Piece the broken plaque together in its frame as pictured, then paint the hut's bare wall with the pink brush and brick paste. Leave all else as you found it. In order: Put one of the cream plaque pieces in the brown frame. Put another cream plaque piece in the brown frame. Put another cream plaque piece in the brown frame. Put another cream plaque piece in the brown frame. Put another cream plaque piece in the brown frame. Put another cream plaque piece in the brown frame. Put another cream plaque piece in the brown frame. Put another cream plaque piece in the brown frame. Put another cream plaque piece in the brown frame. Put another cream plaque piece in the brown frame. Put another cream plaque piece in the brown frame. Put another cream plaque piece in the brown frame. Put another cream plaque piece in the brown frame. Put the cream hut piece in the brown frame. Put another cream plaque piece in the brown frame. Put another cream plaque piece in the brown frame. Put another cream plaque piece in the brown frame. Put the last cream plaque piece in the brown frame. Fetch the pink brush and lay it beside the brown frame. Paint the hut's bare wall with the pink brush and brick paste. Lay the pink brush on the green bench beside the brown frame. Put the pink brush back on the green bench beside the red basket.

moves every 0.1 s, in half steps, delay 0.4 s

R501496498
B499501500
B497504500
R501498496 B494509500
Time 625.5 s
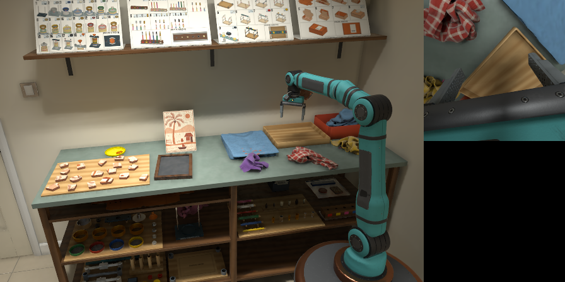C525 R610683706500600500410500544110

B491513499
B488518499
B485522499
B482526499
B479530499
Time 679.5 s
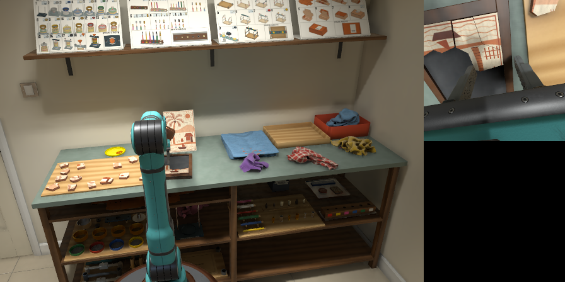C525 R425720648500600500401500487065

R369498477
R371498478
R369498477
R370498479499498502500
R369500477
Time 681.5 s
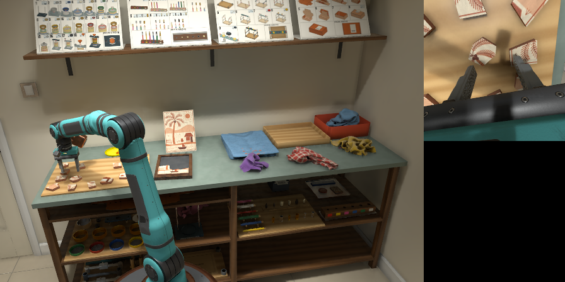C525 R310719629501600500401500484065

hold
hold
R501514496
R501530496502498501500
R501538496
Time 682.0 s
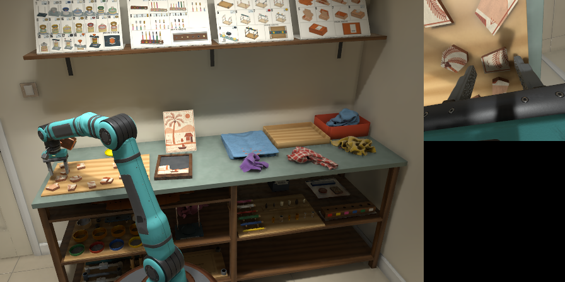C525 R299721627500600500401500483065

R501530498
R501518498500498500500
hold
hold
hold
R499496497500500500479
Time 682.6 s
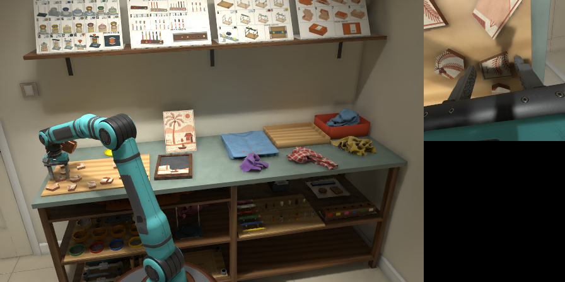C525 R299727627500600500402500482065

hold
hold
hold
R501494498
R503474499500500500493
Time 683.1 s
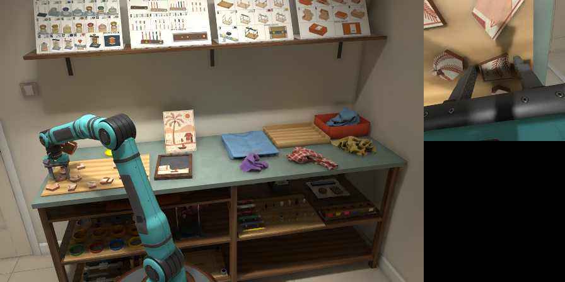C525 R299728627500600500402500482053

R509452501500498500504
R537438510500488500500
R568440523500478500500
R598460536500468500500
R611482542500462500500
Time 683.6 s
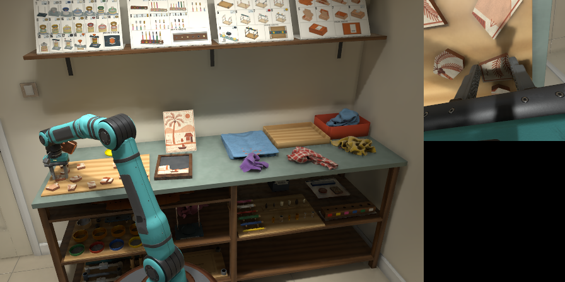C525 R299726627500600500402500482050

R620496543500460500500
R622498544503460499500
R622498544503460499500
R620498543503460499500
R620500543501460498500
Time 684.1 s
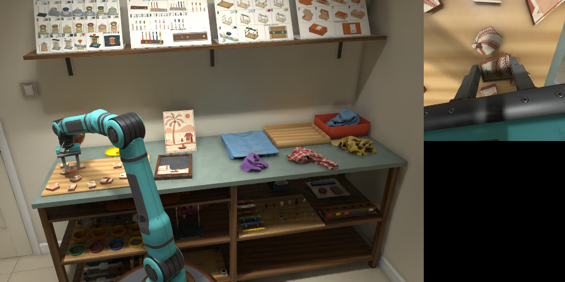C525 R319717635500600499409499458051

R622498544501460498500
R622498544501460498500
R622498544501460498500
R620498543501458498500
R620498543500458500500
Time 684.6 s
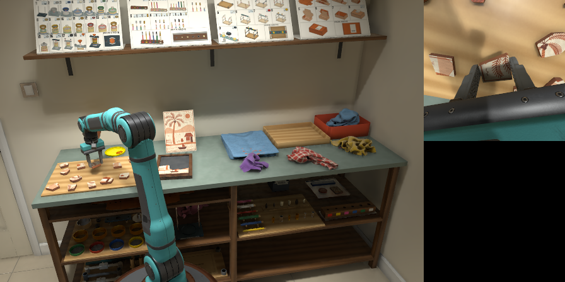C525 R344718644499600500424499434051

R620498543500460500500
R622500544501460498500
R621498546501460498500
R621498546501460498500
R621498546501460498500
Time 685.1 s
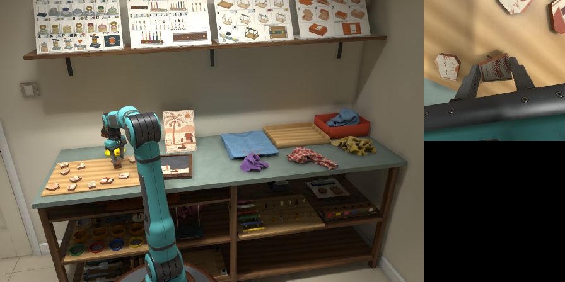C525 R371718655499600499450499414051

R622498544501460498500
R622500544501460498500
R619504545501460498500
R616512542501460498500
R606516539501464498500
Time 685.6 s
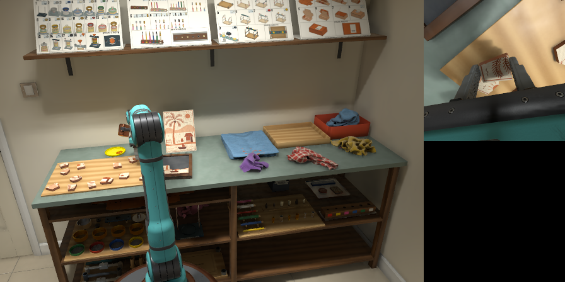C525 R398718666499600500479499402051

R583516530500472500500
R556512520500482500500
R529506510501490498500
R512502503501496498500
hold
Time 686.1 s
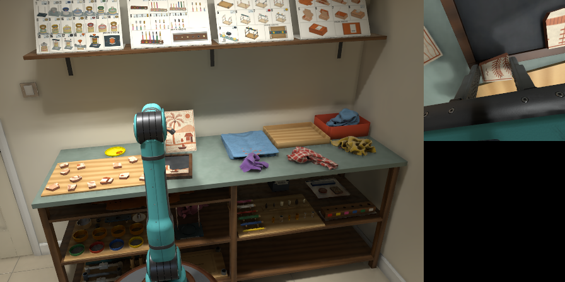C525 R423721676500600500509500400051

hold
hold
hold
R501498498
R501500498
R501504498
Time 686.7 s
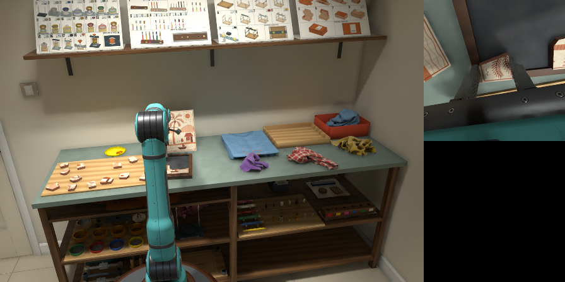C525 R429723678500600500515500401051

R501506498
R501508498
R501508498
R501510496
R501510496
R501508496
R501506498
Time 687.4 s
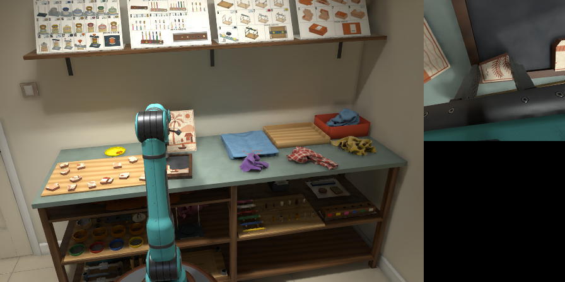C525 R429724678500600500515500401051

R497504501
R495500504
hold
hold
hold
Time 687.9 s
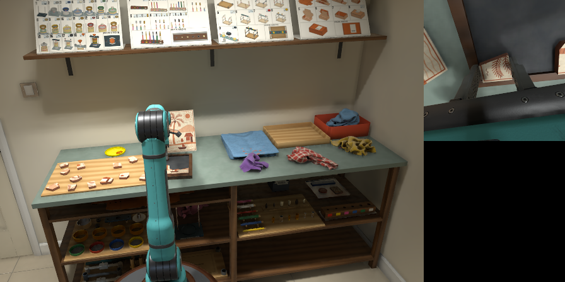C525 R429727678500600500515500401051

R498498499500500500510
hold
hold
hold
R499486497
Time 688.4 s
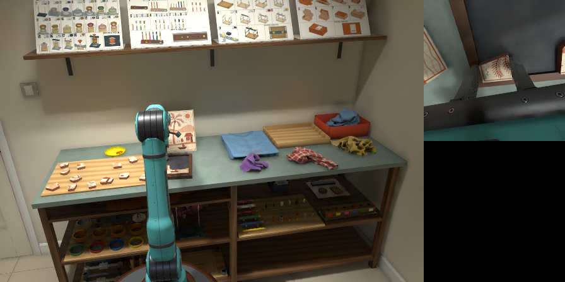C525 R428727679500600500515500401051

R496464495
R475450491502498501500
R443450482502496501500
R409464474500494500500
R392482468500494500500
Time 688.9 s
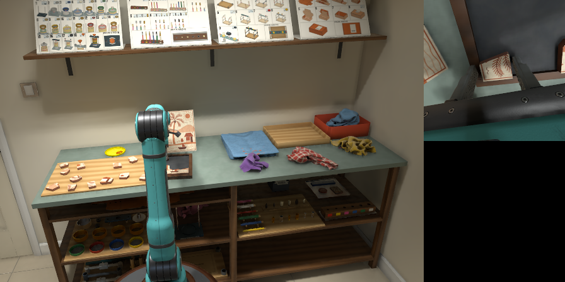C525 R428726679500600500515500401060

R384494465500494500500
R384498465500494500500
R382496465499494502500
R382496465499494502500
R382498465501492503500
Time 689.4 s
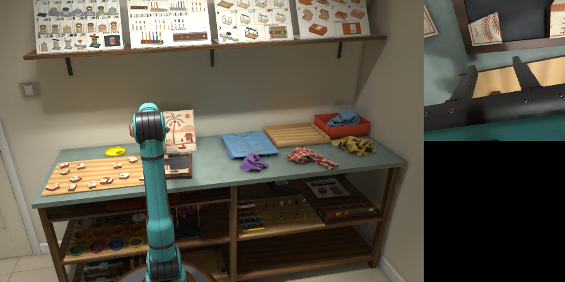C525 R411719674500600500519500402060

R382502465501492503500
R385504468501492503500
R389508468499494502500
R406510472
R430510478500496500500
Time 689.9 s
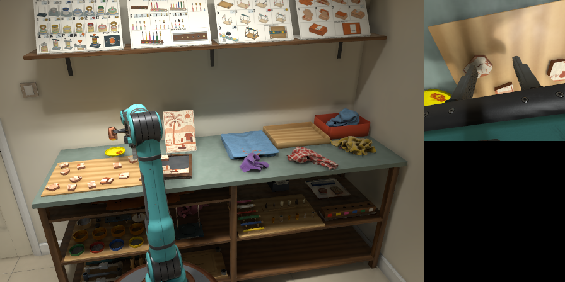C525 R385719667501600500524500403060

R460506488
R483502493
R495498497
hold
hold
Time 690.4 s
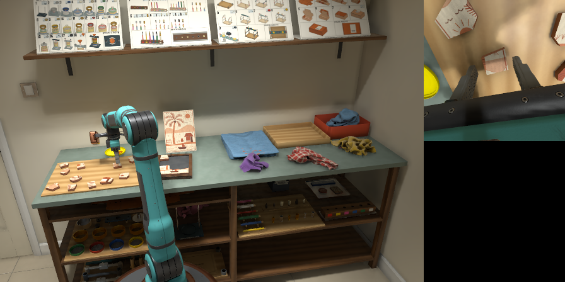C525 R364721661501600500528500404060

hold
R501514498
R501530498
R501538498
R501532498
R499518497
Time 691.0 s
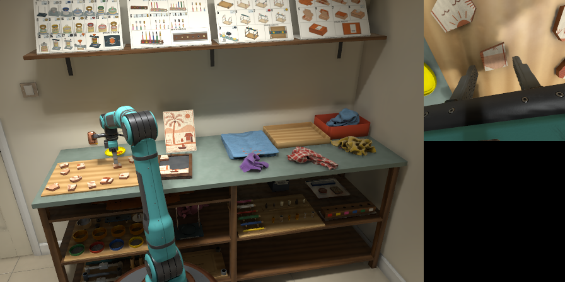C525 R362722660500600500528500404060

hold
hold
hold
R501496498502500501479
hold
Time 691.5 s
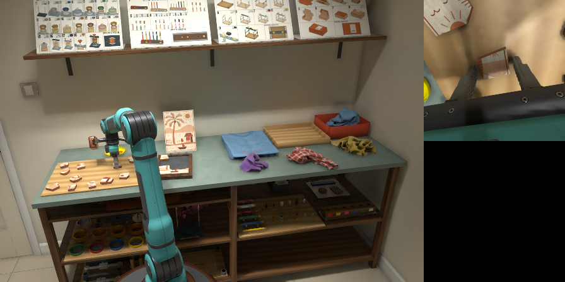C525 R362728660500600500528500404060

hold
hold
R502494497
R502476497500500500493
R507454497500506500504
R533440498500526500500
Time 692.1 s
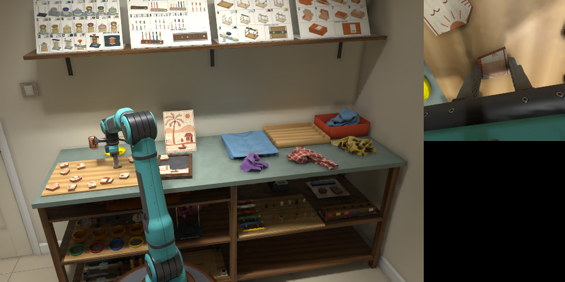C525 R362728660500600500528500404046

R567440496499552502500
R600460494499574502500
R615482492500588500500
R621496493499592497500
R623500495499594497500
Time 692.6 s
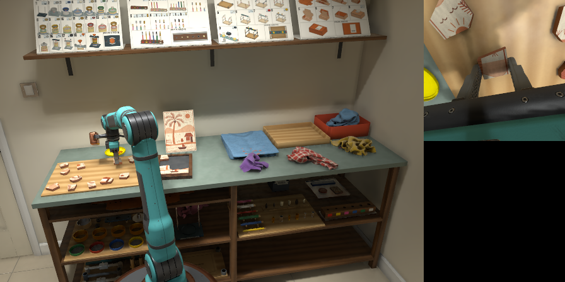C525 R366721660500600500520500402046

R624500493501596498500
R624502493501596498500
R624504493501596498500
R623508495499594497500
R619514494499590497500
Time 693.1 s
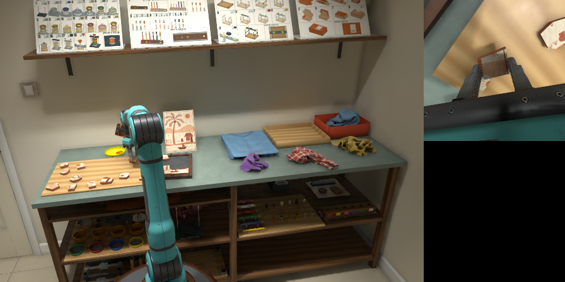C525 R394718660499600499446499416046

R610518493499584497500
R585516494499564497500
R558512495499544497500
R530506498499522497500
hold
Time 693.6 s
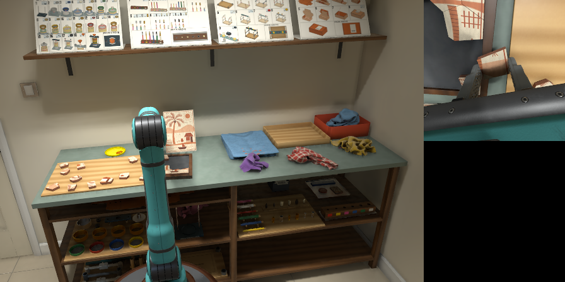C525 R421721659498600500404498473046

R503500499501502498500
R499498497
hold
hold
R501498498
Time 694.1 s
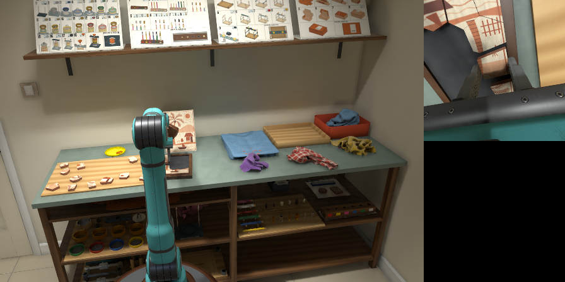C525 R429723659500600499400500493046

R501502498
R499504497
R501508496
R501508496
R501510498
R501508498
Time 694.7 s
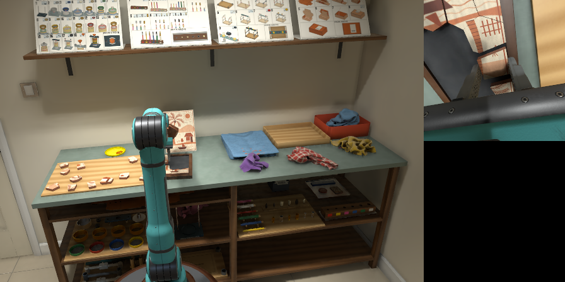C525 R429723659500600500400500493046

R501508498
R501508498
R499508497
R497504493
R496500492
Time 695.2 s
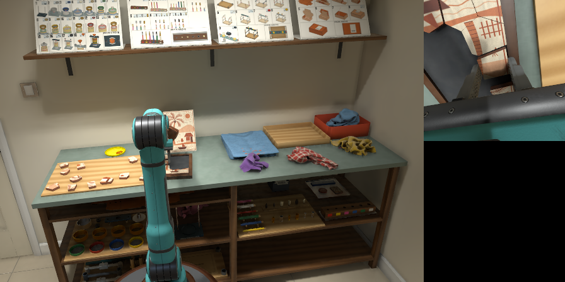C525 R429726659500600500400500493046

hold
R499498494
hold
hold
hold
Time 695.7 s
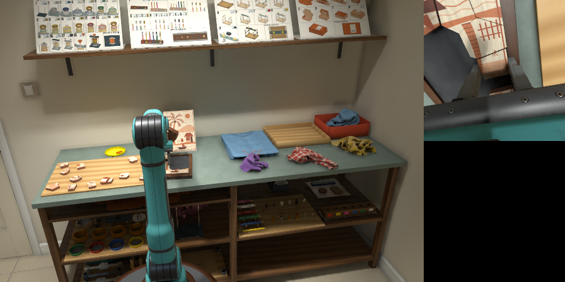C525 R428727658500600500400500493046

R501498498500500500511
hold
hold
hold
R499492497
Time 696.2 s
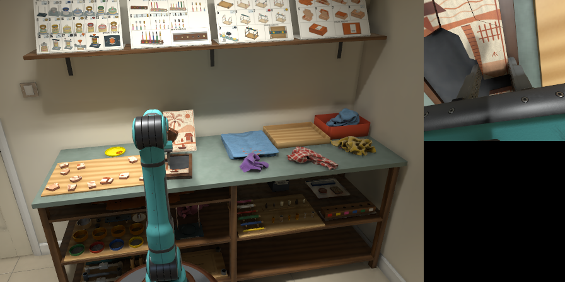C525 R428727658500600500400500493046

R496474495
R488454490500498500500
R457448474502494501500
R426458456500490500500
R401474443500486500500
R391488436500484500500
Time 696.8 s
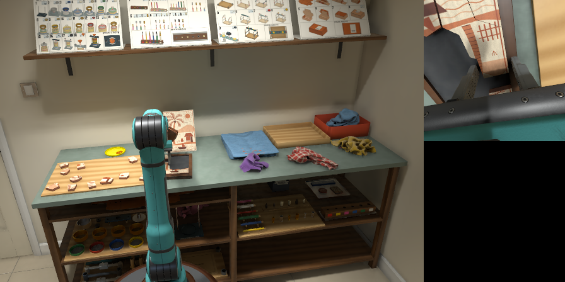C525 R428725658500600500400500493057

R387496435499484502500
R385498434499484502500
R387498435499484502500
R387498435501484503500
R388498434501484503500
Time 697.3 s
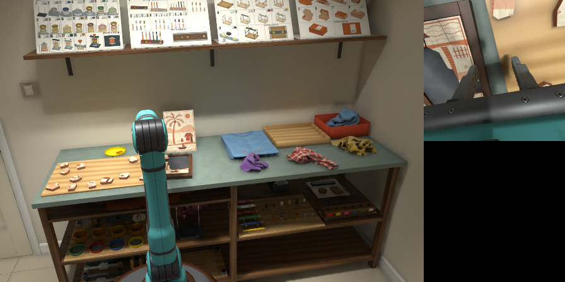C525 R409719647501600500401501484057

R386498433499484502500
R386500433499484502500
R385500434499484502500
R385500434499484502500
R387502435499484502500
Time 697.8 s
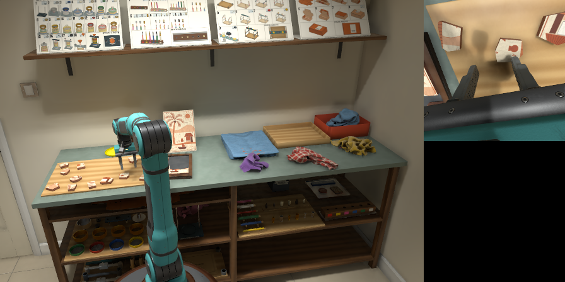C525 R384718633500600501404501472057

R391506436499486502500
R398510440499486502500
R419510452499488502500
R443508467
R472504481
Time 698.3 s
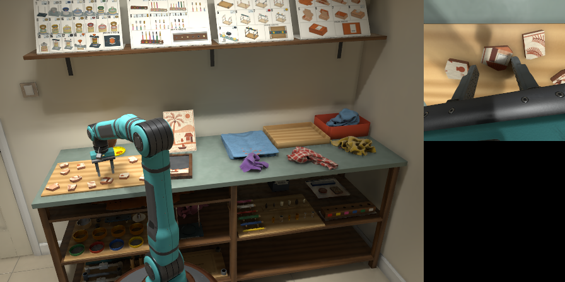C525 R359719618501600500408501460057

hold
hold
hold
R499514497500498500492
R498528499
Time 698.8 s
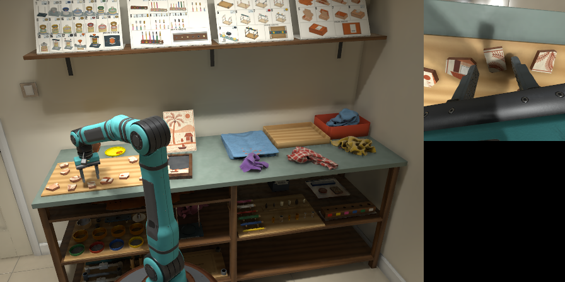C525 R345721610500600500411500454057

R498536499
R501528498
R502516497
hold
hold
hold
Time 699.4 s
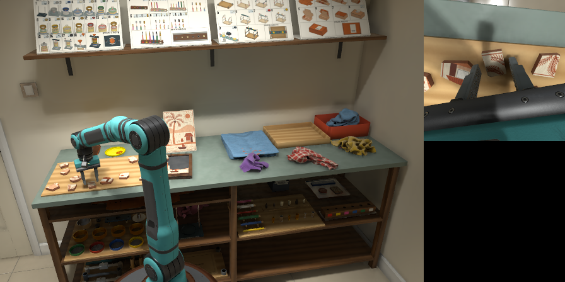C525 R344725610500600500411500454049

R501496498502500501479
hold
hold
hold
R499494497
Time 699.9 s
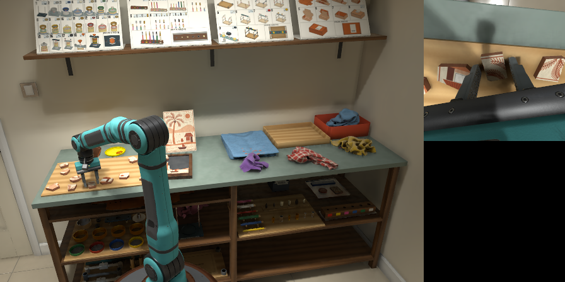C525 R344728610500600500411500454039

R501476498
R506454502500504500500
R530440517500520500500
R555442536500536500500
R582460554500552500500
R598482562500562500500
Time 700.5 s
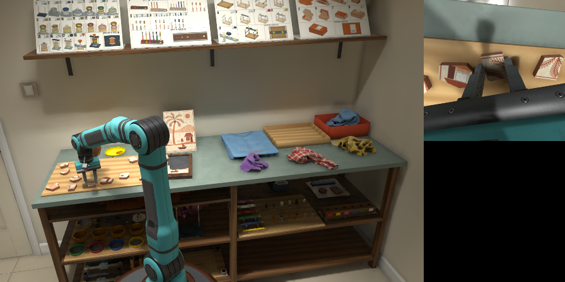C525 R344726610500600500411500454034

R605496566501566498500
R605500569499568497500
R605500569499568497500
R605502569501568498500
R606502567501568498500
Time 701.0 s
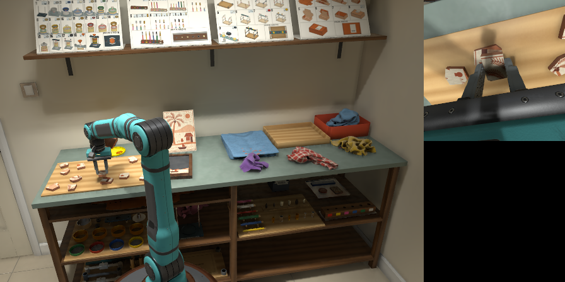C525 R359717620499600500401499486034

R606502567501566498500
R606500567501566498500
R605500569501568496500
R605500569501568496500
R605500569499568497500
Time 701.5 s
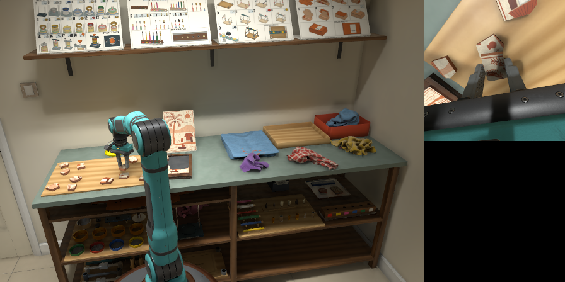C525 R385717638498600499410499543034

R606504567501568498500
R606508567501568498500
R600512566501564498500
R592518560501558498500
R573518545501546498500
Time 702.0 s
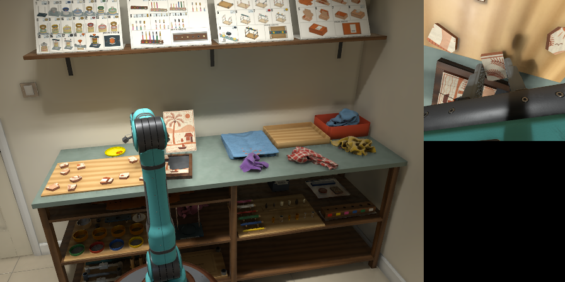C525 R406718652499600499440500580034

R550514530501532498500
R526506515501516498500
hold
R503498499500502500500
hold
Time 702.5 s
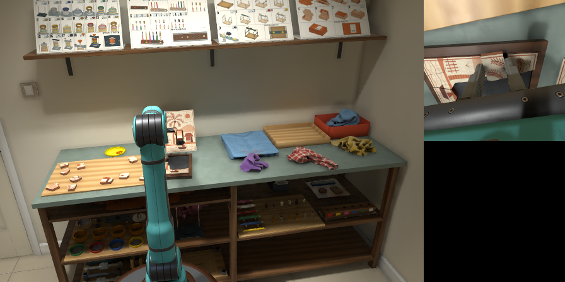C525 R426722666499600500482500598034

hold
R501498498
R501500498
R501504498
R501506498
R501508498
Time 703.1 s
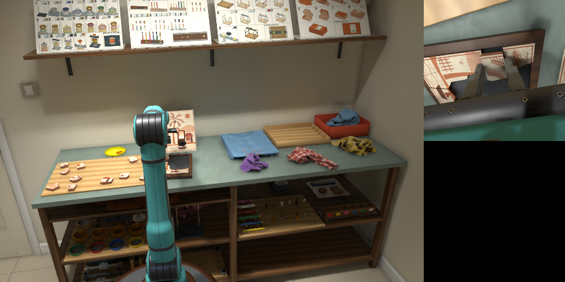C525 R428722667499600500485500599034

R499510497
R499510497
R499510497
R501508498
R497506498
